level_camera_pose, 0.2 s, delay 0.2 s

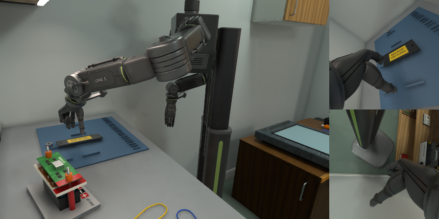R 64 481 1300, 1 80 60, -6 60 -80, 81, tips 13 -10 103, 18 89 104, 3 90 105, -11 90 102, -24 88 86. L -301 317 728, 4 100 -3, 73 -5 -68, 72, tips 12 3 105, 20 -81 105, 5 -82 105, -8 -34 56, -18 -33 50. Base. Camera 1285, 1 31 95, 100 -3 0
R516620575501580560494560420081t500500500i500500500m500500500r500500500l500500500 L425579432504600497573495432072t500500500i500500500m500500500r500500500l500500500 B500500500

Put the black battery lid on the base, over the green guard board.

L418589455505600494554492416072
